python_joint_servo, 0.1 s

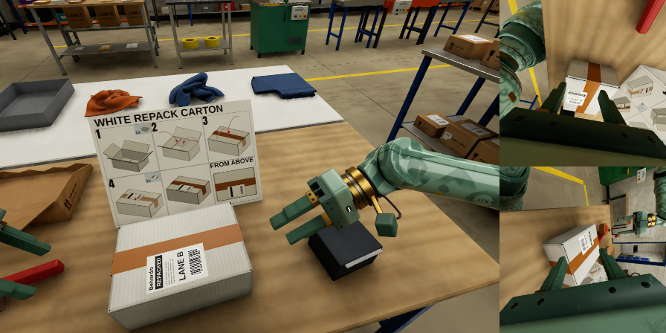R joints 60 70 -66 123 139 -56 41, 377 -142 212, -3 86 -50, -2 50 86, 60. L joints 97 74 -91 120 130 -83 -20, 405 259 211, 2 -42 -91, 100 5 0, 60. Torso joints 329. Base. Head -14 41. Camera 151 -20 574, 73 -18 -66, -24 -97 0
right.servo_j([1.050, 1.221, -1.148, 2.142, 2.429, -0.974, 0.722])
right.gripper.move(0.060)
left.servo_j([1.696, 1.290, -1.597, 2.095, 2.272, -1.456, -0.356])
left.gripper.move(0.060)
torso.move(0.329)
base.move(0.000, 0.000, 0.000)
head.move(-0.245, 0.716)

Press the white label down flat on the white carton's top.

finish()
